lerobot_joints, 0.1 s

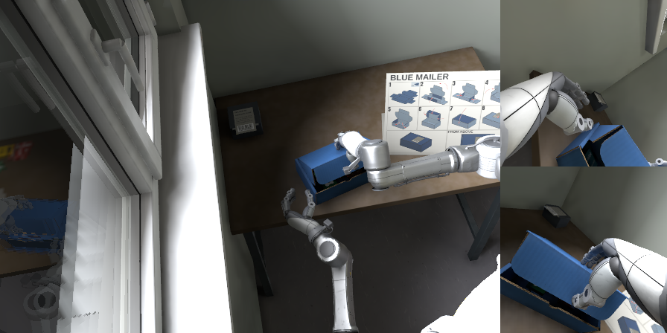R joints 56 33 -60 98 19 -85 80, 738 -104 945, 16 -3 -99, 97 -18 17, 69, tips 12 9 134, 25 93 136, 6 95 135, -11 92 131. L joints 16 13 -31 91 -48 -36 156, 724 97 935, 77 -63 -11, -63 -77 6, 30, tips 15 -27 135, 25 -74 135, 6 -74 136, -12 -74 131. Torso joints 742. Base. Camera -17 508 2373, 53 -19 -82, -54 -83 -15
{"right_j1.pos": 55.6, "right_j2.pos": 33.4, "right_j3.pos": -60.4, "right_j4.pos": 98.3, "right_j5.pos": 18.5, "right_j6.pos": -85.2, "right_j7.pos": 79.6, "right_grip.pos": 67, "right_thumb_x.pos": 11.7, "right_thumb_y.pos": 8.6, "right_thumb_z.pos": 134.2, "right_index_x.pos": 24.7, "right_index_y.pos": 93.3, "right_index_z.pos": 135.7, "right_middle_x.pos": 6.3, "right_middle_y.pos": 95.3, "right_middle_z.pos": 135.5, "right_ring_x.pos": -11.3, "right_ring_y.pos": 92.1, "right_ring_z.pos": 131.4, "left_j1.pos": 16.3, "left_j2.pos": 12.7, "left_j3.pos": -30.7, "left_j4.pos": 90.7, "left_j5.pos": -48.0, "left_j6.pos": -35.7, "left_j7.pos": 156.1, "left_grip.pos": 29, "left_thumb_x.pos": 14.7, "left_thumb_y.pos": -27.1, "left_thumb_z.pos": 134.6, "left_index_x.pos": 25.1, "left_index_y.pos": -73.6, "left_index_z.pos": 135.3, "left_middle_x.pos": 6.3, "left_middle_y.pos": -73.9, "left_middle_z.pos": 135.6, "left_ring_x.pos": -11.7, "left_ring_y.pos": -74.3, "left_ring_z.pos": 131.0, "t1.pos": 742.5, "forward.pos": 0.0, "left.pos": 0.0, "turn_left.pos": 0.0}

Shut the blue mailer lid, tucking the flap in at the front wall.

{"right_j1.pos": 54.3, "right_j2.pos": 33.4, "right_j3.pos": -61.5, "right_j4.pos": 98.1, "right_j5.pos": 14.3, "right_j6.pos": -83.5, "right_j7.pos": 81.1, "right_grip.pos": 49, "right_thumb_x.pos": 11.7, "right_thumb_y.pos": 15.6, "right_thumb_z.pos": 134.1, "right_index_x.pos": 24.7, "right_index_y.pos": 90.3, "right_index_z.pos": 135.7, "right_middle_x.pos": 6.3, "right_middle_y.pos": 92.6, "right_middle_z.pos": 135.5, "right_ring_x.pos": -11.3, "right_ring_y.pos": 89.1, "right_ring_z.pos": 131.3, "left_j1.pos": 16.4, "left_j2.pos": 12.7, "left_j3.pos": -30.7, "left_j4.pos": 90.7, "left_j5.pos": -48.0, "left_j6.pos": -35.7, "left_j7.pos": 156.1, "left_grip.pos": 30, "left_thumb_x.pos": 15.0, "left_thumb_y.pos": -26.5, "left_thumb_z.pos": 134.6, "left_index_x.pos": 25.1, "left_index_y.pos": -73.4, "left_index_z.pos": 135.3, "left_middle_x.pos": 6.3, "left_middle_y.pos": -74.5, "left_middle_z.pos": 135.5, "left_ring_x.pos": -11.7, "left_ring_y.pos": -74.2, "left_ring_z.pos": 131.0, "t1.pos": 742.3, "forward.pos": 0.0, "left.pos": 0.0, "turn_left.pos": 0.0}
